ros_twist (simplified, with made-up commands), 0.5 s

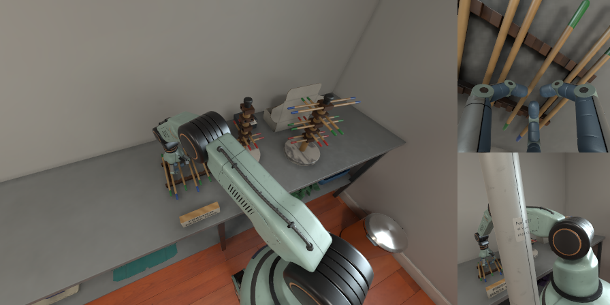R 606 234 36, 0 1 -100, -1 100 1, 23, tips 0 -19 133, 17 9 132, -17 10 132. Base. Head -22 50. Camera 39 181 766, 59 -24 -77, -38 -93 0

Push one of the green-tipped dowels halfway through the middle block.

twist: {linear: {x: 0.001, y: 0.000, z: -0.043}, angular: {x: 0.00, y: 0.00, z: 0.00}}
gripper: {position: 0.023}
thumb: {thumb_x: 0.000, thumb_y: 0.000, thumb_z: 0.000}
index: {index_x: 0.000, index_y: 0.000, index_z: 0.000}
middle: {middle_x: 0.000, middle_y: 0.000, middle_z: 0.000}
cmd_vel: {linear: {x: 0.000, y: 0.000}, angular: {z: 0.000}}
head: {pan: 0.00, tilt: 0.00}
